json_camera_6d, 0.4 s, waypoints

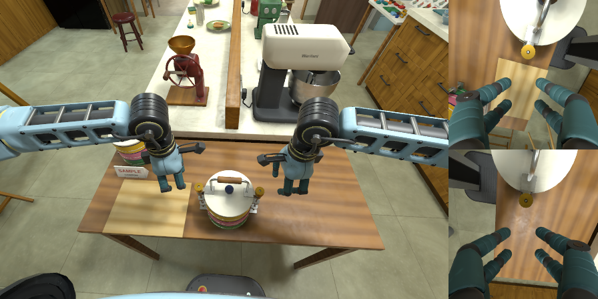R 162 85 513, 0 60 80, -11 -80 60, 34, tips 19 -25 131, 19 25 131, -19 26 131, -19 -26 131. L -133 76 520, 0 60 80, 19 78 -59, 33, tips 18 25 131, 19 -24 131, -19 -25 131, -19 25 131. Base. Head 4 53. Camera 683, 0 -60 -80
{"right": {"position": [0.162, 0.085, 0.513], "rotation": [-0.994, 0.082, -0.066, -0.105, -0.796, 0.596], "gripper": 0.034, "thumb": [0.019, -0.025, 0.131], "index": [0.019, 0.025, 0.131], "middle": [-0.019, 0.026, 0.131], "ring": [-0.019, -0.026, 0.131]}, "left": {"position": [-0.133, 0.076, 0.520], "rotation": [0.981, -0.155, 0.113, 0.192, 0.783, -0.592], "gripper": 0.033, "thumb": [0.018, 0.025, 0.131], "index": [0.019, -0.024, 0.131], "middle": [-0.019, -0.025, 0.131], "ring": [-0.019, 0.025, 0.131]}, "base": [0.000, 0.000, 0.000], "head": [0.065, 0.919]}

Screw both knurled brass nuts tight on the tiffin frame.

{"right": {"position": [0.239, 0.072, 0.487], "rotation": [-0.994, 0.084, -0.063, -0.106, -0.794, 0.599], "gripper": 0.034, "thumb": [0.018, -0.025, 0.131], "index": [0.019, 0.025, 0.131], "middle": [-0.019, 0.026, 0.131], "ring": [-0.019, -0.025, 0.132]}, "left": {"position": [-0.210, 0.055, 0.499], "rotation": [0.981, -0.152, 0.117, 0.192, 0.781, -0.594], "gripper": 0.033, "thumb": [0.019, 0.024, 0.131], "index": [0.019, -0.024, 0.131], "middle": [-0.019, -0.025, 0.131], "ring": [-0.019, 0.026, 0.131]}, "base": [0.000, 0.000, 0.000], "head": [0.064, 0.918]}
